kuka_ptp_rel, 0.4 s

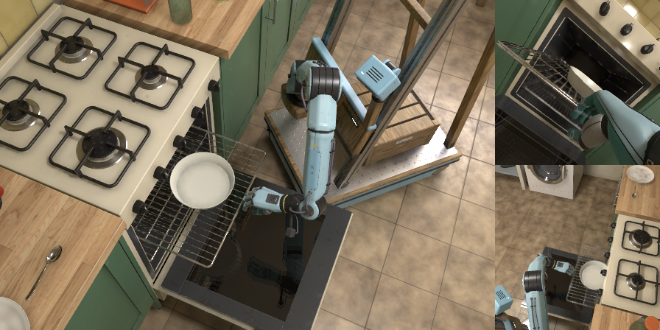R joints -67 39 -1 103 -62 79 143, 698 337 523, 36 -30 -88, 68 -56 47, 17, tips 15 30 124, 21 63 125, 4 61 124, -12 64 122, -27 66 109. Torso joints 162. Camera 983 985 2012, -20 -47 -86, -93 37 1

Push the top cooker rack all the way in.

PTP_REL {A1 6.56, A2 -1.89, A3 -2.40, A4 4.07, A5 -5.97, A6 -6.56, A7 -0.30}
GRIP(18.2)
SET_middle({middle_x -1.0, middle_y 0.8, middle_z 0.3})
